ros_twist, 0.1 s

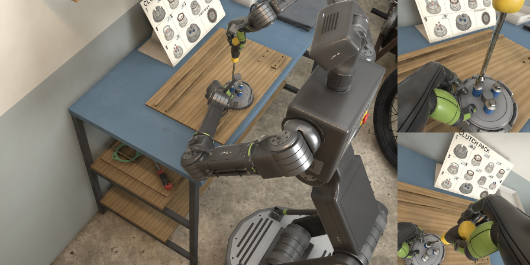R 442 -212 278, 1 0 -100, 91 -42 1, 22, tips 15 26 124, 21 65 125, 4 62 125, -13 59 122, -28 61 110. L 442 -182 56, -21 -61 -76, -94 33 -1, 10, tips 19 -28 124, 17 -63 125, 7 -44 73, -10 -41 65, -21 -39 59. Base. Camera -167 980 1434, 34 -53 -78, -84 -55 1

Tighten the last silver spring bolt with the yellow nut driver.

right_twist: {linear: {x: -0.006, y: 0.000, z: -0.001}, angular: {x: 0.03, y: -0.05, z: -1.96}}
right_gripper: {position: 0.007}
right_thumb: {thumb_x: 0.000, thumb_y: 0.000, thumb_z: 0.000}
right_index: {index_x: 0.000, index_y: 0.000, index_z: 0.000}
right_middle: {middle_x: 0.000, middle_y: 0.000, middle_z: 0.000}
right_ring: {ring_x: 0.000, ring_y: 0.000, ring_z: 0.000}
right_little: {little_x: 0.000, little_y: 0.000, little_z: 0.000}
left_twist: {linear: {x: 0.001, y: 0.004, z: 0.000}, angular: {x: 0.00, y: 0.00, z: 0.00}}
left_gripper: {position: 0.013}
left_thumb: {thumb_x: 0.000, thumb_y: 0.000, thumb_z: 0.000}
left_index: {index_x: 0.000, index_y: 0.000, index_z: 0.000}
left_middle: {middle_x: 0.000, middle_y: 0.000, middle_z: 0.000}
left_ring: {ring_x: 0.000, ring_y: 0.000, ring_z: 0.000}
left_little: {little_x: 0.000, little_y: 0.000, little_z: 0.000}
cmd_vel: {linear: {x: 0.000, y: 0.000}, angular: {z: 0.00}}
